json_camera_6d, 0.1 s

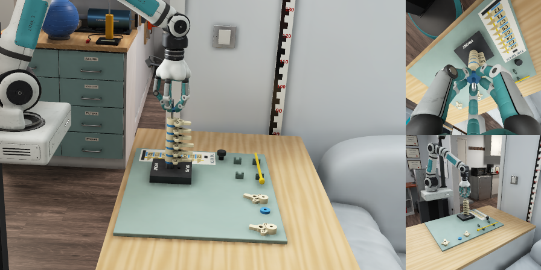R -95 -90 1816, -6 94 35, 100 5 3, 24, tips 0 -19 147, 20 -6 147, 12 17 147, -12 17 148, -20 -7 147. Base. Camera 802, 6 -94 -35
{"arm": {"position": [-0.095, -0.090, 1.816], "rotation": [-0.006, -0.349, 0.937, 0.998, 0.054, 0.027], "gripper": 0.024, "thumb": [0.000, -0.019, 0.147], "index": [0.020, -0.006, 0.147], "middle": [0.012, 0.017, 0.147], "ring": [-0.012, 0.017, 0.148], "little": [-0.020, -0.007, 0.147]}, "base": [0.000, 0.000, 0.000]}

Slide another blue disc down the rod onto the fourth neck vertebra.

{"arm": {"position": [-0.096, -0.073, 1.823], "rotation": [-0.006, -0.350, 0.937, 0.998, 0.052, 0.026], "gripper": 0.009, "thumb": [0.000, -0.016, 0.146], "index": [0.018, -0.005, 0.146], "middle": [0.010, 0.014, 0.146], "ring": [-0.010, 0.015, 0.146], "little": [-0.019, -0.006, 0.146]}, "base": [0.000, 0.000, 0.000]}
